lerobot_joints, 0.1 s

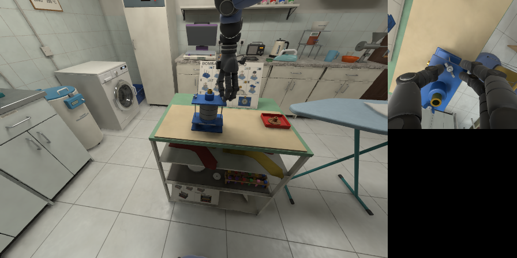R joints 141 16 -129 100 -67 45 -38, 736 -79 199, -4 -6 -100, -93 -36 6, 35, tips 0 -31 177, 15 28 178, -15 27 178. Torso joints 457. Base. Camera 141 6 464, 77 8 -63, 11 -99 0
{"j1.pos": 141.1, "j2.pos": 16.4, "j3.pos": -129.0, "j4.pos": 99.6, "j5.pos": -66.6, "j6.pos": 45.4, "j7.pos": -37.7, "grip.pos": 23, "thumb_x.pos": 0.0, "thumb_y.pos": -30.6, "thumb_z.pos": 176.7, "index_x.pos": 15.2, "index_y.pos": 27.6, "index_z.pos": 177.7, "middle_x.pos": -15.2, "middle_y.pos": 26.6, "middle_z.pos": 178.0, "t1.pos": 457.4, "forward.pos": 0.0, "left.pos": 0.0, "turn_left.pos": 0.0}

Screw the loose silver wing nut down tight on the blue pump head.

{"j1.pos": 142.4, "j2.pos": 17.4, "j3.pos": -130.9, "j4.pos": 101.4, "j5.pos": -60.5, "j6.pos": 44.2, "j7.pos": -59.9, "grip.pos": 21, "thumb_x.pos": 0.0, "thumb_y.pos": -30.0, "thumb_z.pos": 176.3, "index_x.pos": 15.2, "index_y.pos": 23.6, "index_z.pos": 177.7, "middle_x.pos": -15.2, "middle_y.pos": 22.0, "middle_z.pos": 178.0, "t1.pos": 457.8, "forward.pos": 0.0, "left.pos": 0.0, "turn_left.pos": 0.0}
